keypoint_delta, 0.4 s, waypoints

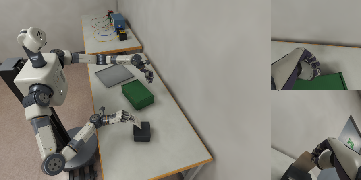R -30 838 611, 86 51 5, 51 -86 4, 0, tips 15 41 124, 24 52 125, 7 51 125, -10 42 56, -22 42 51. L 123 848 996, 15 85 -50, -71 -26 -65, 6, tips 15 -36 124, 21 -57 125, 4 -57 125, -13 -58 122, -28 -60 109. Base. Camera 1807, 0 69 73, 100 0 0

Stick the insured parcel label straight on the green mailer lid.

R520450622483500568481500574t501511495i499494497m498494497r500500500l501499501 L500500500503500503496498497t500500500i500500500m500500500r500500500l500500500 B500500500
